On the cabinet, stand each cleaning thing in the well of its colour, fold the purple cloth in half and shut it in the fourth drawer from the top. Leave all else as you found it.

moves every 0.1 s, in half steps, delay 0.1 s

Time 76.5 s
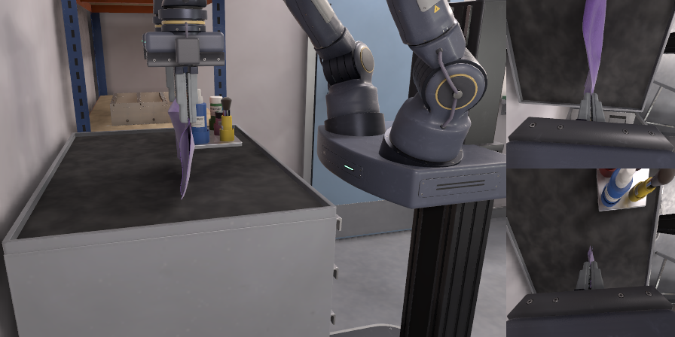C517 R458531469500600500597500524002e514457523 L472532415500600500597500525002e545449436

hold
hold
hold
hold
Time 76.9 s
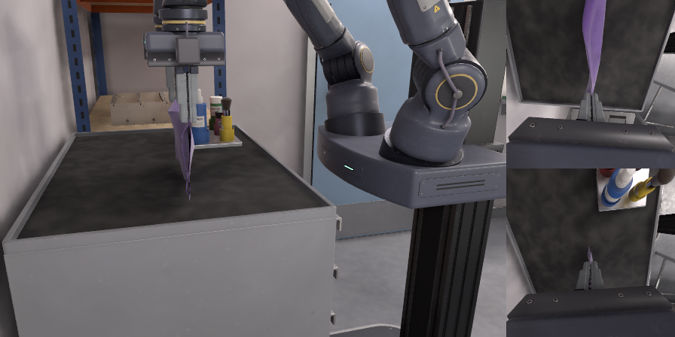C517 R458532469500600500597500524002e514457523 L472532415500600500597500525002e545449436

R522514507 L520514506e506494506
R542528511 L542528511e518486506
R554536515 L554536515
R558542515 L558542515
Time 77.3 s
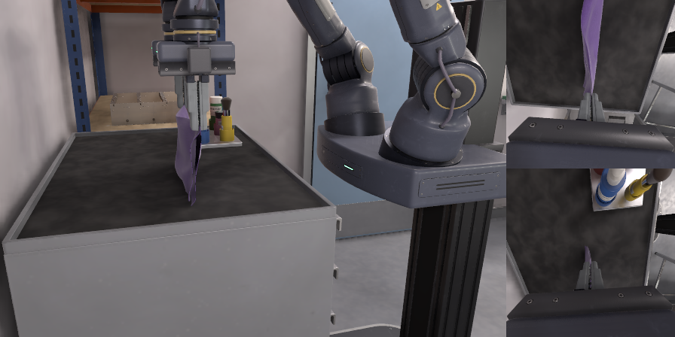C517 R464536470500600500597500524002e516455524 L478536416500600500597500525002e547448436

R558548515 L558548515
R556548515 L558548515
R556546515 L556546515
R558546517 L556546515
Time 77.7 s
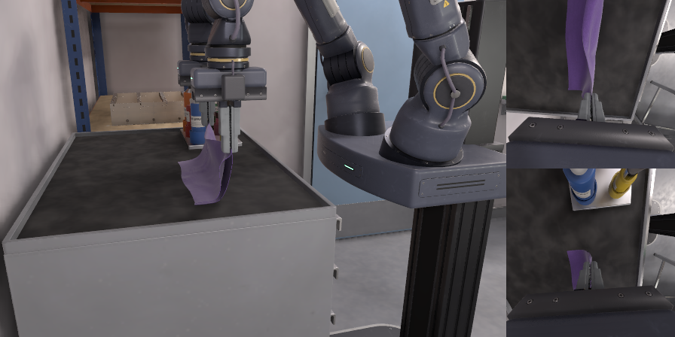C517 R476546473500600500597500524002e520451527 L489546419500600500597500525002e553445436

R558546515 L558546515
R556546515 L558546515
R554546515 L554544515
R552544513 L550542515
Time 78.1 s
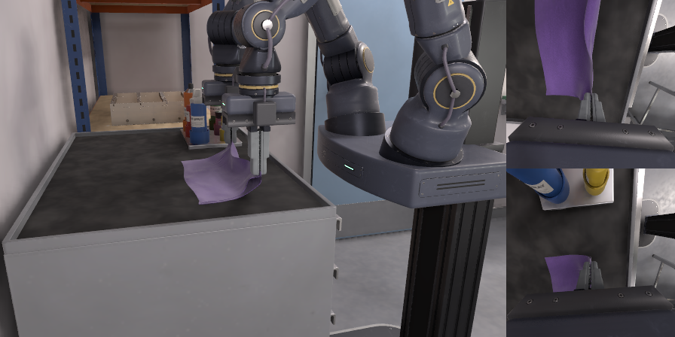C517 R487556476500600500597500524002e523449527 L501556422500600500597500525002e556443435

R540532511 L540532511
R526520509 L528520507
R516510504 L516510504
R508504502 L508504504
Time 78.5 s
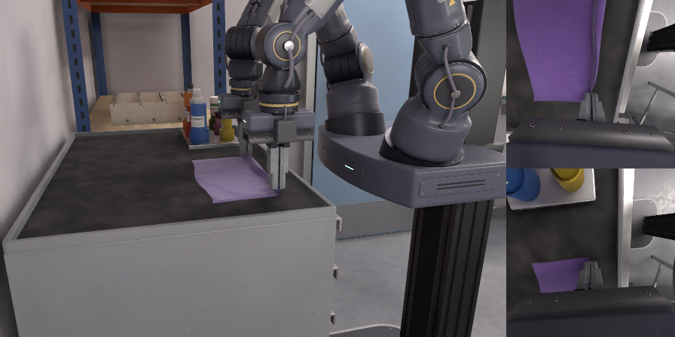C517 R494562478500600500597500524002e524449525 L508563424500600500597500525002e557443435

R504502502 L504500502
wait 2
R502498502
R502498502500500500530 L502500502500500500530
hold
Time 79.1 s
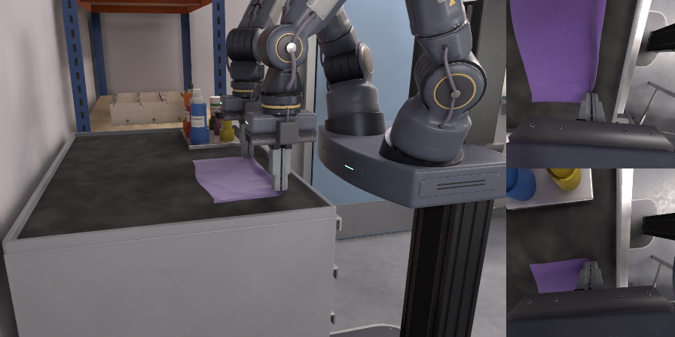C517 R495563478500600500597500524002e525449525 L509563424500600500597500525002e557443435

hold
hold
hold
hold
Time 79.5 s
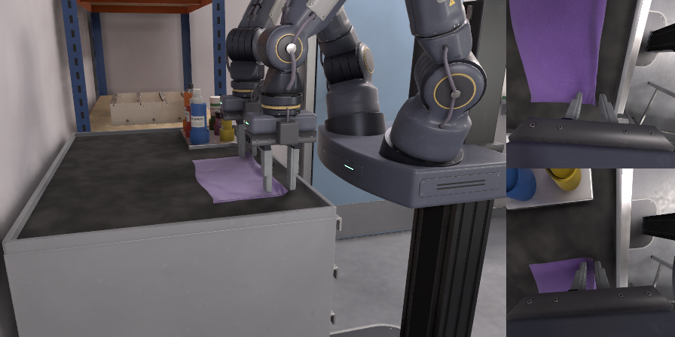C517 R495563478500600500597500524022e525449525 L509563424500600500597500525032e557443435

hold
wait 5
R502494502 L500494502
R502472502 L500472502
R502452502 L502450502e534486507
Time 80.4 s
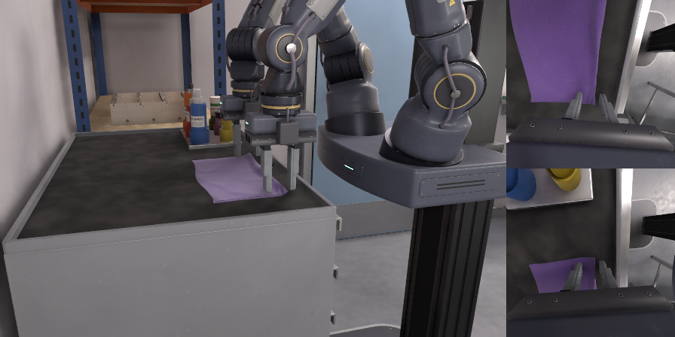C517 R495563478500600500597500524032e525449525 L509563424500600500597500525032e557443435

R502448500 L504446502
R502460502 L502460502
R500474500 L500476500
R500486500 L500486500
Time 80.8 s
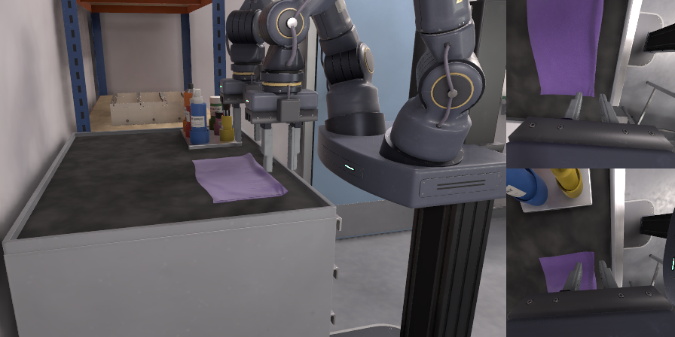C517 R495553478500600500597500524032e528446530 L509553424500600500597500525032e564440435

R502494502
L502496502
hold
hold
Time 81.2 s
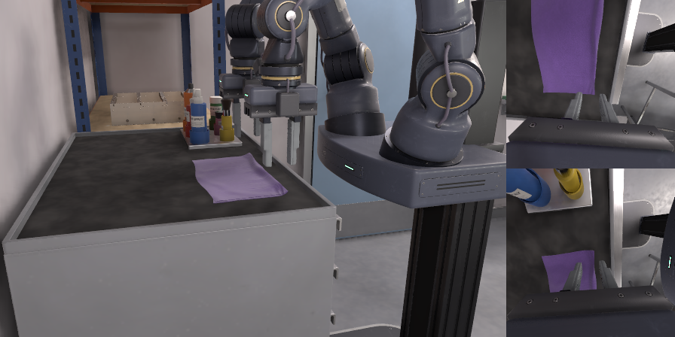C517 R495552478500600500597500524032e529445530 L509552424500600500597500525032e565440435

hold
B494502500
B482505500
B469509499
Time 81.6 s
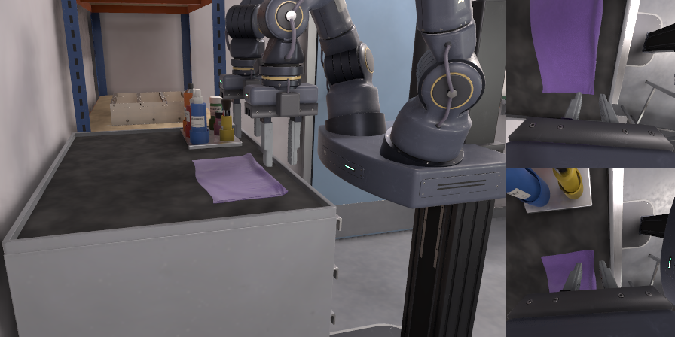C517 R496552478500600500597500524032e529445530 L510552424500600500597500525032e566440435

B458512499
R506496500 B449515499
B442517500
B439517499
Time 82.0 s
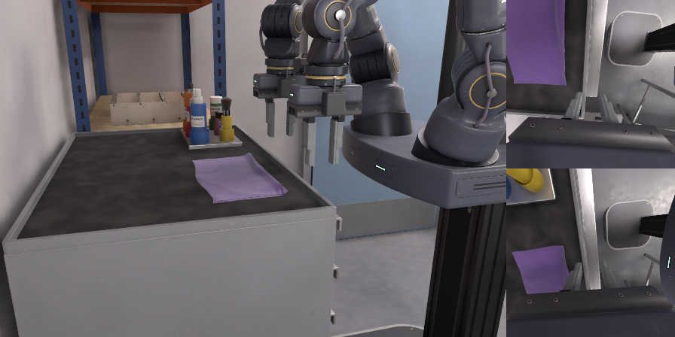C517 R516552478500600500597500524032e547445530 L530552423500600500597500524032e584440434

B439518499
B439518499
B444516499
B449514499
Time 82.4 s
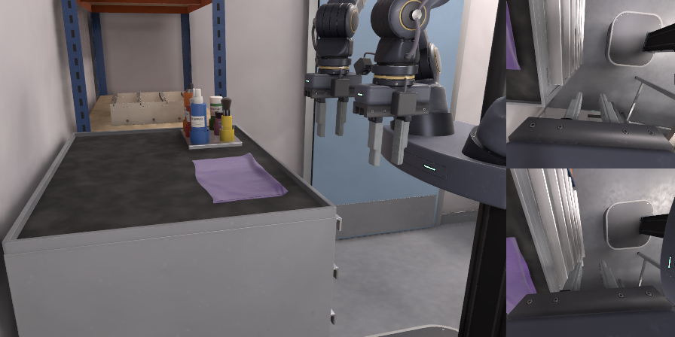C517 R543552477500600500597500524032e573445529 L556552422500600500597500524032e610440434

B460512500
B472508500
B484505500
hold
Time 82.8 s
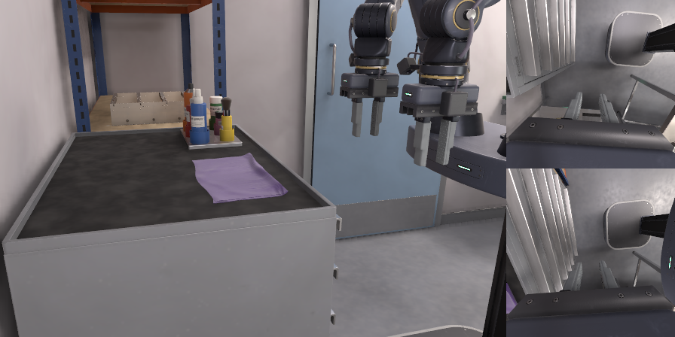C517 R559551476500600500597500524032e592445528 L573552422500600500597500524032e628440433

hold
hold
hold
hold
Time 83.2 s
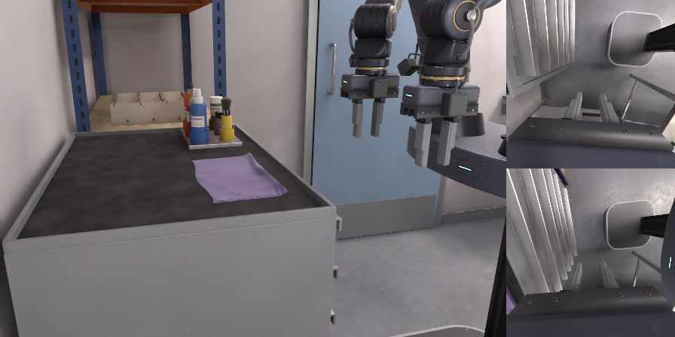C517 R559552476500600500597500524032e593445528 L572552422500600500597500524032e629440433

hold
hold
hold
R500504524492500506526
R499510548482500512500
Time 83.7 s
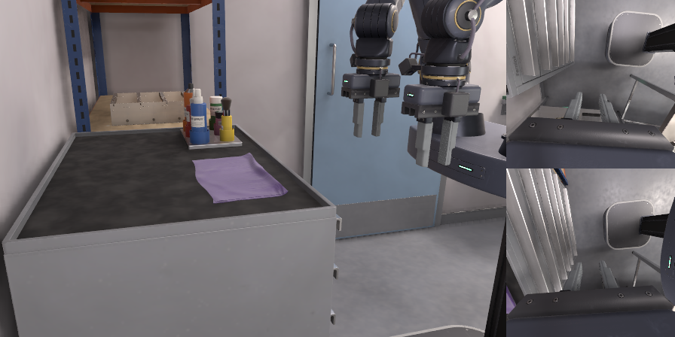C517 R560552476500600500597500524032e593445528 L573552422500600500597500524032e630440433

R499516570474502516500
R497520582470500517500
R492524590470498521500
R490528592470496523500
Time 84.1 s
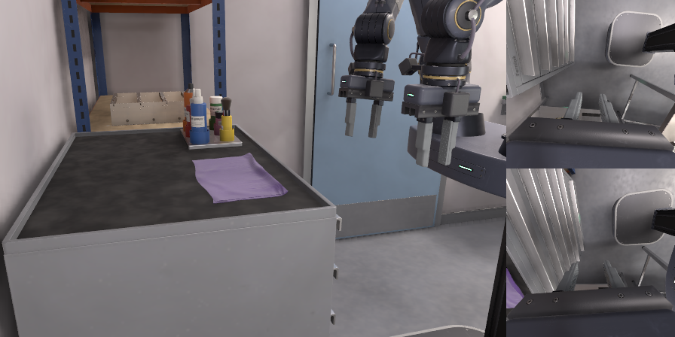C517 R559555489490598484597514522055e597441543 L573552422500600500597500524032e630440433

R489530582476494522500
R487532574482492522500
R485536570486488524500
R481544576490484526500
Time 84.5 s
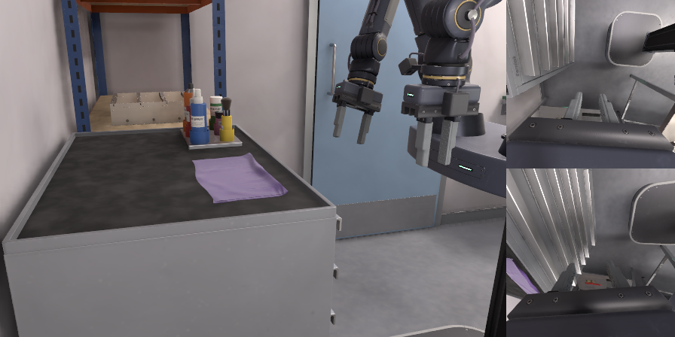C517 R556562508474590464591535523058e594443562 L573552422500600500597500524032e630440433

R475552580492482528500
R473556580493480530500e439556563
R475558578495478530500
R475560576495478532500
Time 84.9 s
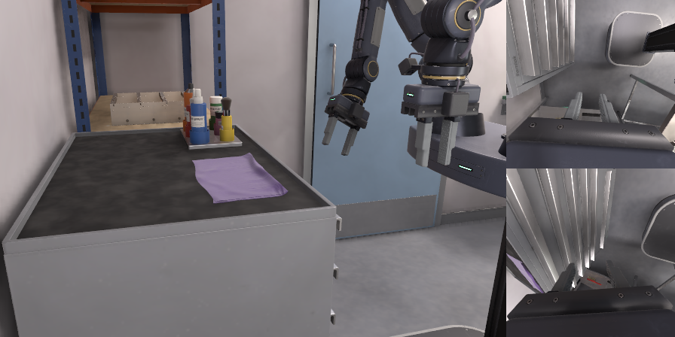C517 R550574525462580454577555532058e582454577 L573552422500600500597500524032e630440433

R471564570495480532500
R467572559491484534500
R465578543489488534500
R462586523485492534500
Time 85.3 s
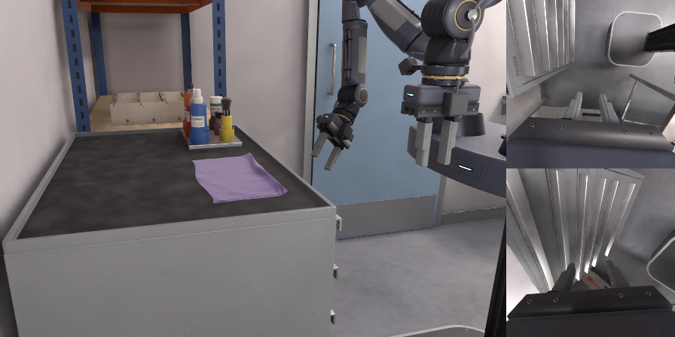C517 R544586537453570446560570538058e573469587 L573552422500600500597500524032e630440433

R458590505483496532500
R458592491481502530500
R458592483479504530500
R456592481479504530500
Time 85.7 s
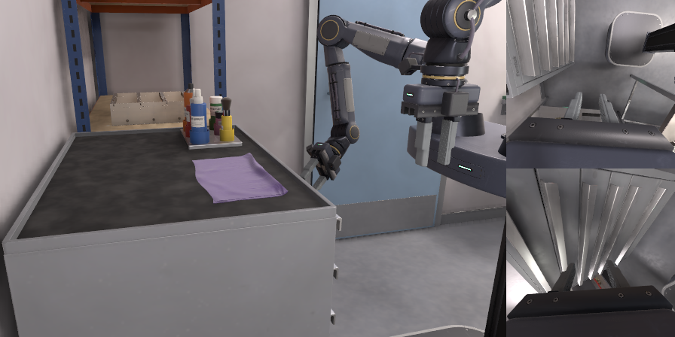C517 R535605539441550437540586531058e562501597 L573552422500600500597500524032e630440433

R456594481480504528500e496660492
R456590481480504528500
R456592479480504528500
R456590481480504528500
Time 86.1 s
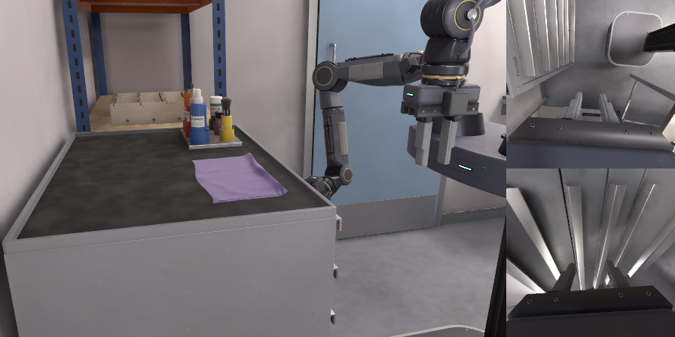C517 R526625535431526432521597516058e562535596 L573552422500600500597500524032e630440433

R454584481482504526500
R446566481486504520500
R438546481490504512500
R436522483496502506500
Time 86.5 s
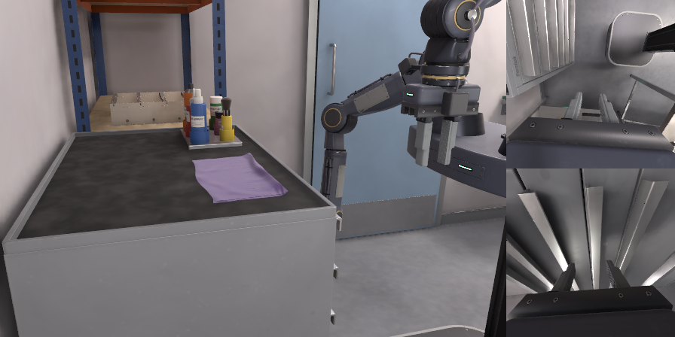C517 R516643531427503432502600502058e569565585 L573552422500600500597500524032e630440433

R438508483
R448500487
R464498491
R480498496
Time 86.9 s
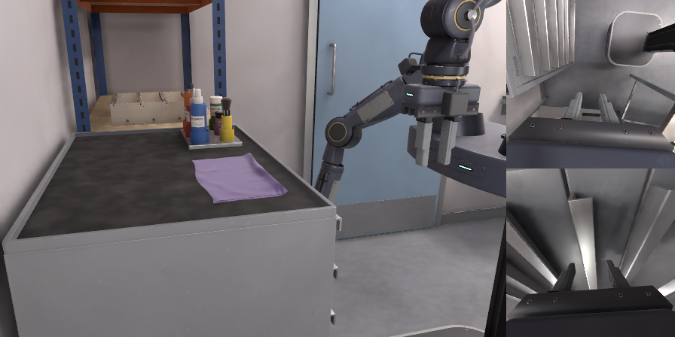C517 R504646528427499432500600500058e570572576 L573552422500600500597500524032e630440433

R490498498
hold
hold
hold
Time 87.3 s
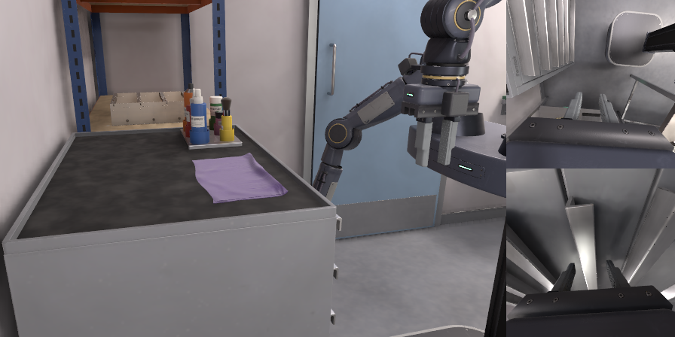C517 R501646527427500432500600500058e569572574 L573552422500600500597500524032e630440433

hold
hold
R500496498
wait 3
R502498500500500500460
R502498500500500500460
R502498500500500500460
hold
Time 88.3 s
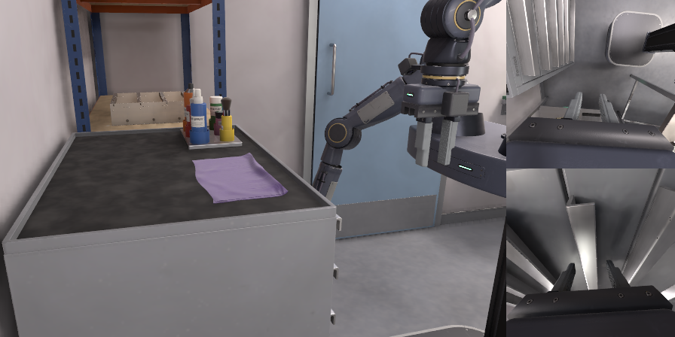C517 R501646527427500432500600500058e569572574 L573552422500600500597500524032e630440433

hold
R502498500500500500460
R502498500500500500472
hold
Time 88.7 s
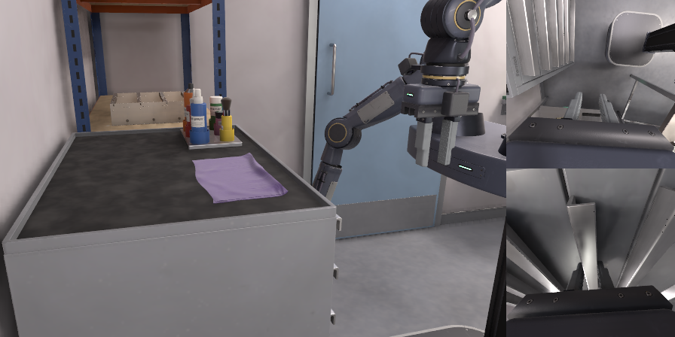C517 R501646527427500432500600500024e569572574 L573552422500600500597500524032e630440433

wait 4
R518500504
R536500509
R562500515
R584500519
R600500524
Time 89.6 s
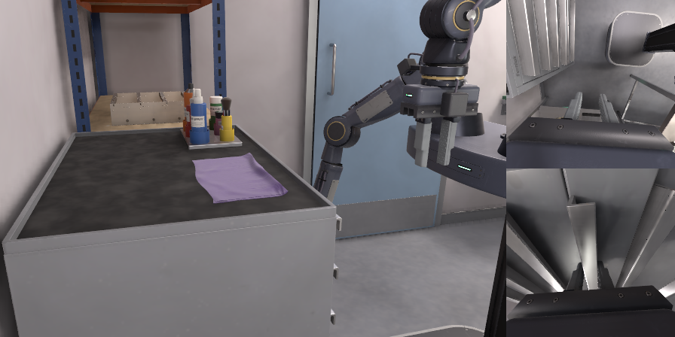C517 R508646529426500432500600500024e570570580 L573552422500600500597500524032e630440433

R604500524
R606500526
R606500526e533502545
R608500526
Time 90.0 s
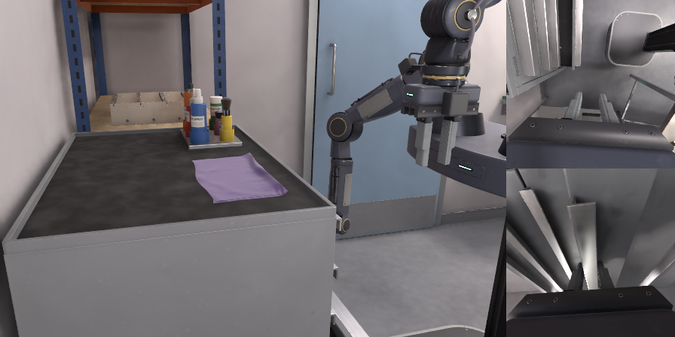C517 R526646534426500433500600500024e573569587 L573552422500600500597500524032e630440433

R608500524
R610500524
R608500524
R606500524
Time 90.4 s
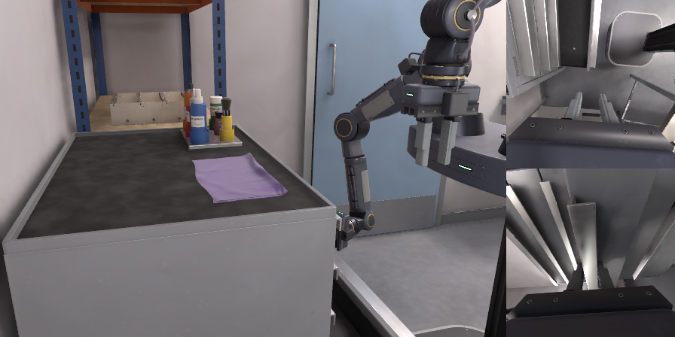C517 R551646540426500433500600500024e583571597 L573552422500600500597500524032e630440433

R598500522
R582500517500498500500
R558498511
R530498503
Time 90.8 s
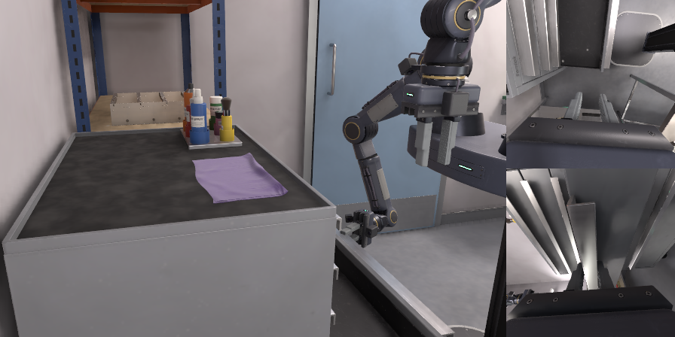C517 R567646544426500433500600500024e589573600 L573552422500600500597500524032e630440433

R512498498
R504498496
hold
R504498496500498500528
hold
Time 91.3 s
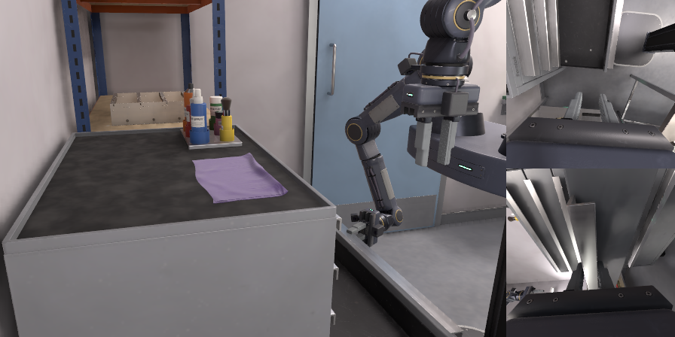C517 R571646545426500433500600500024e591573600 L573552422500600500597500524032e629440433

hold
hold
hold
hold
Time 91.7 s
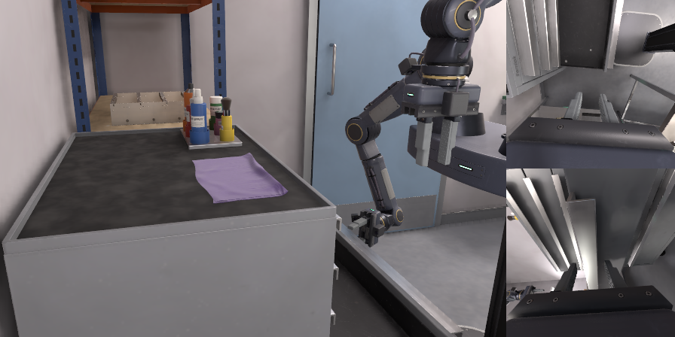C517 R571645545427500432500600500052e591573600 L573552422500600500597500524032e629440433

R500500500
hold
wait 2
R524498520e522498518
R543496541e545494537
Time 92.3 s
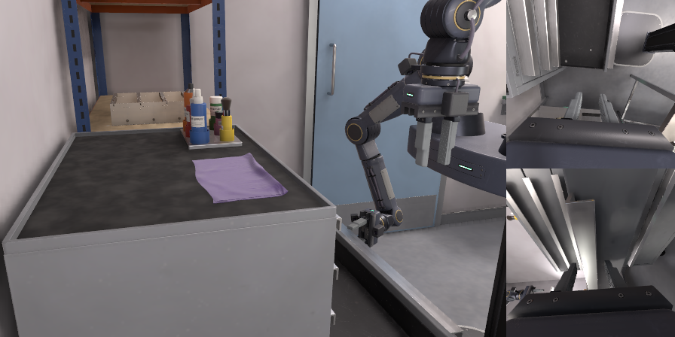C517 R571646545427500432500600500052e591573600 L573552422500600500597500524032e629440433

R553484549504500496500e541480547
R549468545508500492500
R530438529514500484500
R502412510518502476500
